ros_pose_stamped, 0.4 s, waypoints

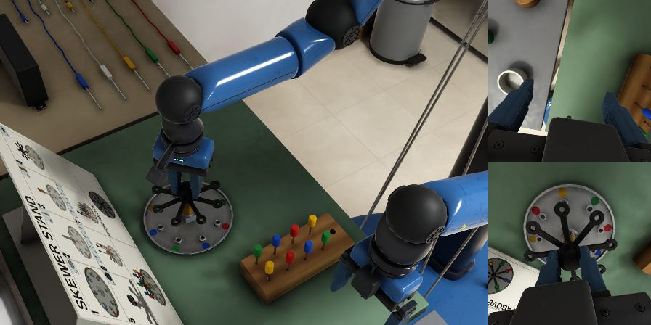R 646 -213 101, 0 0 -100, -64 77 0, 28. L 563 160 131, 17 0 -99, 0 -100 0, 94. Base. Camera 970 362 954, -40 -50 -77, -80 59 3
right_pose: {position: {x: 0.6461, y: -0.2125, z: 0.1012}, orientation: {x: 0.340, y: -0.941, z: 0.001, w: 0.001}}
right_gripper: {position: 0.0282}
left_pose: {position: {x: 0.5631, y: 0.1599, z: 0.1310}, orientation: {x: -0.996, y: 0.000, z: -0.086, w: 0.001}}
left_gripper: {position: 0.0940}
base: {forward: 0.0000, left: 0.0000, turn_left: 0.000}

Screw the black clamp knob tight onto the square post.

right_pose: {position: {x: 0.6463, y: -0.2126, z: 0.1009}, orientation: {x: 0.102, y: -0.995, z: 0.001, w: 0.001}}
right_gripper: {position: 0.0402}
left_pose: {position: {x: 0.5630, y: 0.1603, z: 0.1311}, orientation: {x: -0.996, y: 0.000, z: -0.086, w: 0.001}}
base: {forward: -0.0001, left: 0.0000, turn_left: 0.000}
